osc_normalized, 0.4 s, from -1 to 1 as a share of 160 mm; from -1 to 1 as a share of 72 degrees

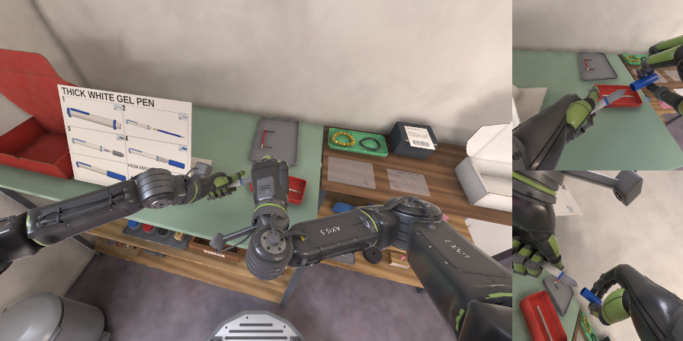R 433 -39 172, 70 -31 -64, 71 25 66, 11, tips 15 33 124, 23 59 125, 6 58 125, -10 43 56, -22 42 51. L 418 51 76, -17 -62 -76, -98 11 14, 0, tips 54 -100 78, 23 -46 56, 6 -44 53, -12 -42 47, -29 -42 44. Base. Head 0 49. Camera 100 1 570, 66 0 -76, 0 -100 0

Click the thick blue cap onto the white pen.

[0.015, 0.097, -0.027, -0.033, 0.003, 0.009, 1.00, 0.000, 0.008, -0.001, -0.001, -0.012, 0.000, 0.000, 0.000, 0.000, 0.000, 0.000, 0.000, 0.000, 0.000, 0.000, 0.000, 0.000, 0.000, 0.000, 0.000, 0.000, 1.00, 0.000, 0.000, 0.000, 0.000, 0.000, 0.000, 0.000, 0.000, 0.000, 0.000, 0.000, 0.000, 0.000, 0.000, 0.000, 0.000, 0.000, 0.000, 0.000, 0.000]
